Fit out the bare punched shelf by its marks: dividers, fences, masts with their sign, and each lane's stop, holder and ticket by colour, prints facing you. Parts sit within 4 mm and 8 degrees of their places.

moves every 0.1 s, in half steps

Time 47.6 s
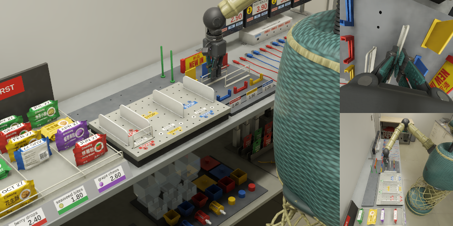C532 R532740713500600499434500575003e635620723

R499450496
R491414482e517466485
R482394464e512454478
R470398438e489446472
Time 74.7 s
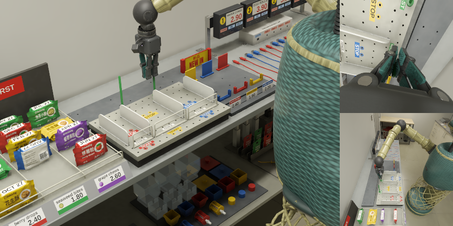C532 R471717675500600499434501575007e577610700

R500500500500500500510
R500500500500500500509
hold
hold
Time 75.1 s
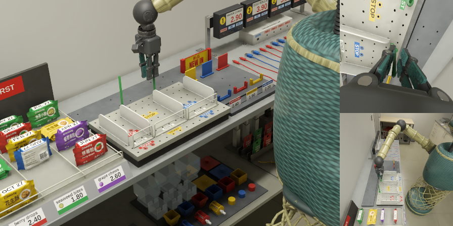C532 R471717675500600499434501575016e578610700

R500492498500500500516
R500472498
R500446500
R500418500e521468493
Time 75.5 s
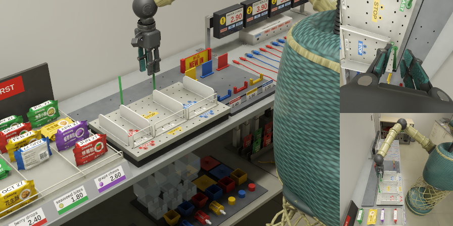C532 R471709675500600499434501575032e579607699

R508412513e533468499
R525438545e547480512
R543474572500500500500e558496528
R555504594e566512541
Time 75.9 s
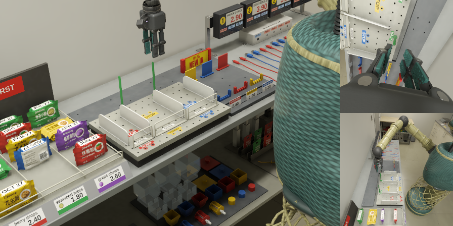C532 R476698683500600500434500575032e589603702

R564526604e567522546
R564538604e566528543
R562542604e562530541
R562542604e561530537
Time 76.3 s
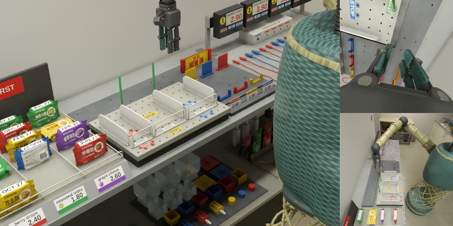C532 R491706709500600499434500575032e603609711

R563542606e559532534
R562542604e558534532
R562542604e554534529
R562544602e552536527
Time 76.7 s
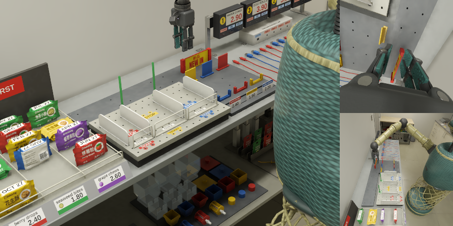C532 R504715731500600499434501575032e615616719

R557544595e545536524
R551546584e535534520
R540544565e526530516
R524542540e512526512
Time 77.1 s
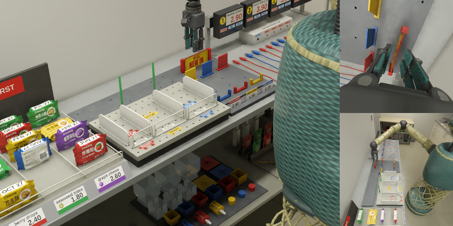C532 R514725748500600499434501575032e624624723

R511536518e503518507
R503518505
hold
hold
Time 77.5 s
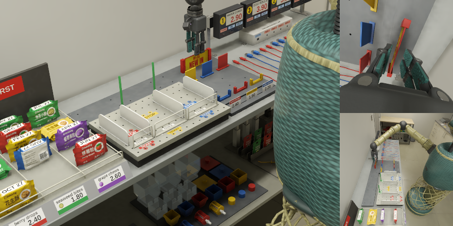C532 R515728749500600499434500575032e624626724

hold
R498510500
R498522498
R500534498
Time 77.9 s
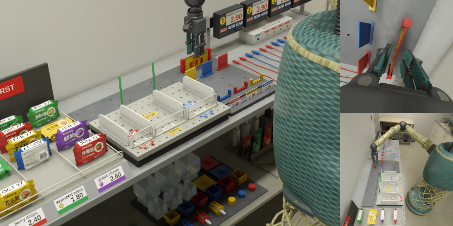C532 R515732749500600499434500575032e623627724

R500540498
R498534500
R498522500500500500468e497516506
R500510498
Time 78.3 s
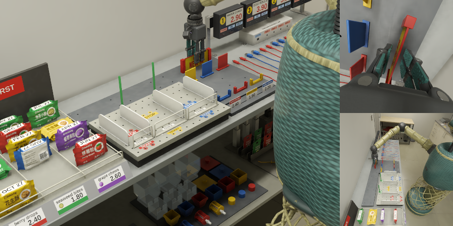C532 R515738749500600499434501575032e621630725

R500504498
hold
R498498500
hold
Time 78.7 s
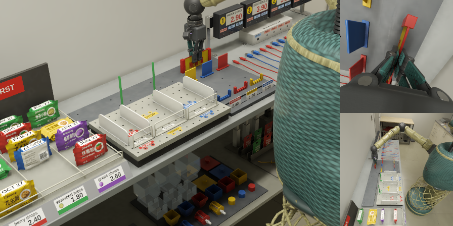C532 R515739749500600499434501575003e622631725

R500494500
R500474498
R497448495
R484424475
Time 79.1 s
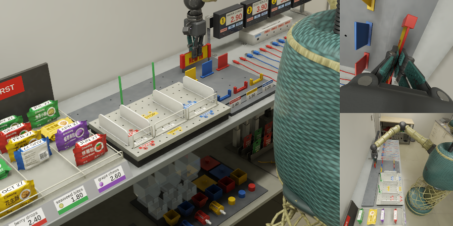C532 R515731749500600499434500575003e623628725

R469410452e493456483
R450416425e475456478
R438432409e458458475
R432444397e446458471
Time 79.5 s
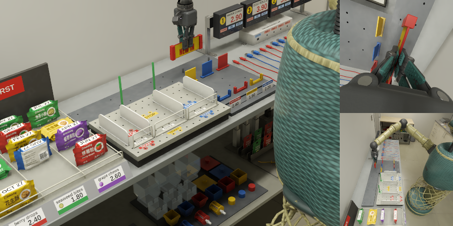C532 R505716735500600500434500575003e618618720

R430448395500500500500e442460468
R429450393e439466467
R429452393e437466465
R431454393e436468461
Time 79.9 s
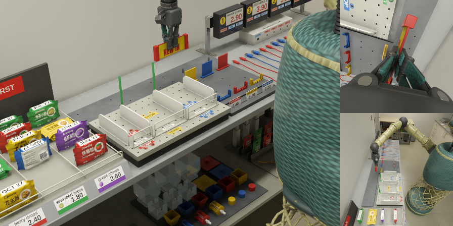C532 R488704709500600500434500575003e604610713

R430454395e434470459
R430452395e434472457
R430452395e433472452
R431456393e430476448
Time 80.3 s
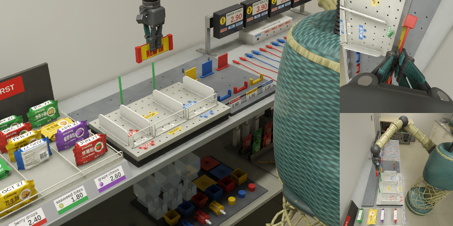C532 R473694686500600500434500575003e590604703

R431460393e430480446
R435476402e433488450
R443494415e438496457
R465518445
